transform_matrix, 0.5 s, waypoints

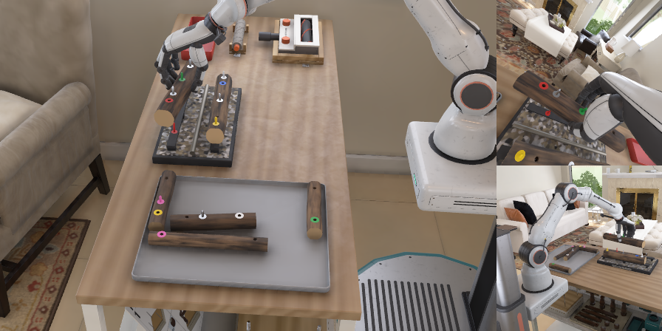R 808 -162 175, 6 -2 -100, 99 -12 7, 48, tips 22 32 176, 30 101 178, 6 102 178, -18 100 173, -40 100 156. Base. Camera 515 1391 1072, 5 -80 -60, -100 -8 2
matrix: 0.119 0.991 0.065 0.808 0.993 -0.118 -0.015 -0.162 -0.007 0.066 -0.998 0.175; gripper: 0.048; thumb: 0.022 0.032 0.176; index: 0.030 0.101 0.178; middle: 0.006 0.102 0.178; ring: -0.018 0.100 0.173; little: -0.040 0.100 0.156
base: 0.000 0.000 0.000

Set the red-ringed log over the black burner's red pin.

matrix: -0.029 0.996 0.079 0.828 1.000 0.030 -0.001 -0.221 -0.004 0.079 -0.997 0.138; gripper: 0.033; thumb: 0.021 0.069 0.165; index: 0.029 0.081 0.173; middle: 0.006 0.091 0.175; ring: -0.017 0.094 0.171; little: -0.040 0.101 0.156
